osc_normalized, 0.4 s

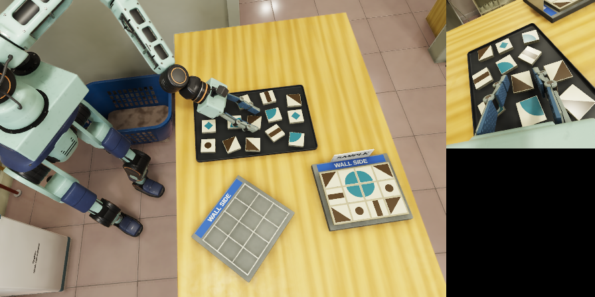R 590 317 35, 73 24 -64, 31 -95 0, 56. Base. Camera 794 -154 880, -26 36 -90, 90 43 -9

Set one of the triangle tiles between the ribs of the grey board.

[-0.005, 0.001, -0.020, 0.000, 0.000, 0.000, 0.19, 0.000, 0.000, 0.000]
